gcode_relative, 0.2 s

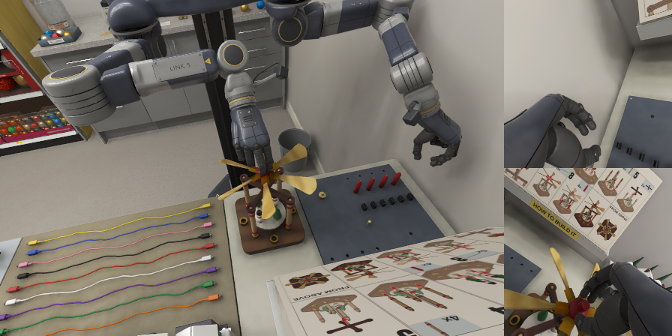R 448 44 273, 11 5 -99, 99 2 12, 23, tips 15 28 125, 23 66 125, 6 66 126, -10 41 66, -21 39 60. L 484 475 199, 0 0 -100, -64 -77 0, 21, tips 15 -29 124, 24 -65 125, 6 -65 125, -10 -41 66, -21 -39 60. Base. Camera 834 -16 708, -65 5 -76, 19 98 -9

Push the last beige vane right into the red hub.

T1 G91 G1 X0.0 Y0.0 Z0.0 A0.0 B0.0 C0.0 S12.7
T1 M100 (thumb) -0.1 3.0 0.0
T1 M100 (index) 0.0 -2.1 0.0
T1 M100 (middle) 0.0 -3.4 0.0
